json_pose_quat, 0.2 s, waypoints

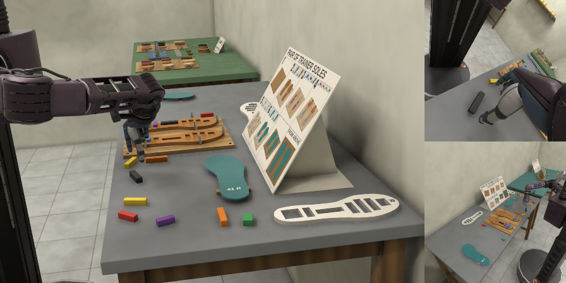R 411 -70 71, 0 0 -100, -62 78 0, 47, tips 12 -1 105, 12 80 106, 6 36 62, -8 34 55, -18 33 50. Base. Camera 825 -1136 502, -19 92 -34, 98 18 -5
{"arm": {"position": [0.411, -0.070, 0.071], "rotation": [0.000, -0.330, 0.944, 0.000], "gripper": 0.047, "thumb": [0.012, -0.001, 0.105], "index": [0.012, 0.080, 0.106], "middle": [0.006, 0.036, 0.062], "ring": [-0.008, 0.034, 0.055], "little": [-0.018, 0.033, 0.050]}, "base": [0.000, 0.000, 0.000]}

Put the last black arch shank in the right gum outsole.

{"arm": {"position": [0.408, -0.070, 0.060], "gripper": 0.048, "index": [0.012, 0.081, 0.106]}}
